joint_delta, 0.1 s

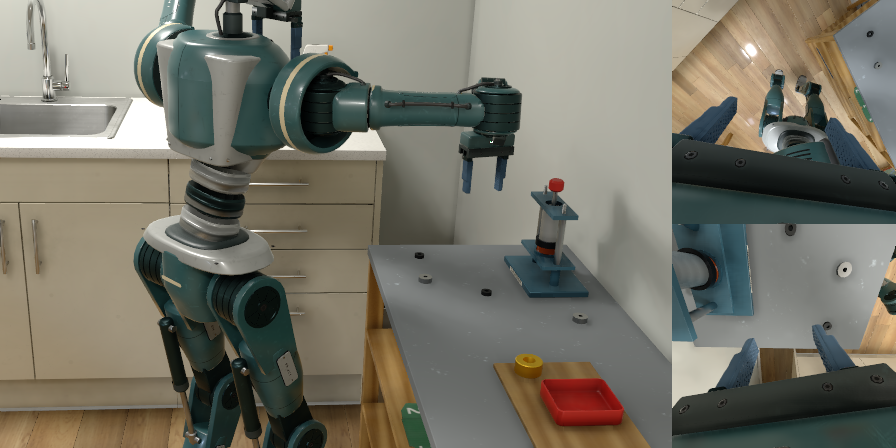R joints 93 53 -99 92 -88 84 -24, 496 -291 1014, 0 0 -100, -90 44 0, 68. L joints 131 41 -82 122 -45 100 -92, 259 126 1270, 0 0 -100, 0 -100 0, 110. Torso joints 471. Base. Camera -1093 -1340 1626, 68 64 -36, 69 -72 4

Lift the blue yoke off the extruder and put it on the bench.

R547509488436529534464500 L501500500498501502499500 T499 B500500500
